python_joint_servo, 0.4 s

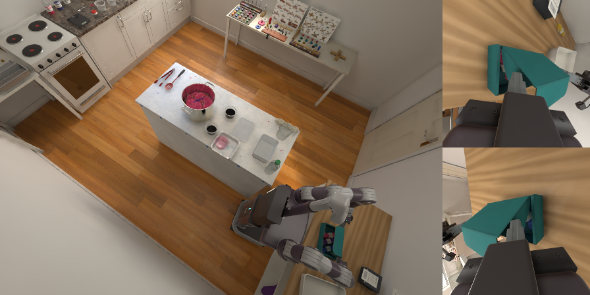R joints 2 11 70 69 76 38 -71, 481 -68 161, 28 60 -75, 15 -80 -58, 0. L joints 18 36 23 110 91 41 -99, 458 166 160, 36 -58 -73, -3 -79 61, 0. Torso joints 778. Base. Camera -472 -309 1635, -11 39 -91, 89 44 8
right.servo_j([0.033, 0.192, 1.226, 1.203, 1.333, 0.672, -1.241])
right.gripper.move(0.000)
left.servo_j([0.320, 0.625, 0.401, 1.914, 1.581, 0.721, -1.732])
left.gripper.move(0.000)
torso.move(0.778)
base.move(0.000, 0.000, 0.000)

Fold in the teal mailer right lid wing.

right.servo_j([0.045, 0.090, 1.531, 1.124, 1.637, 0.675, -1.638])
left.servo_j([0.352, 0.616, 0.629, 1.903, 1.888, 0.806, -2.206])
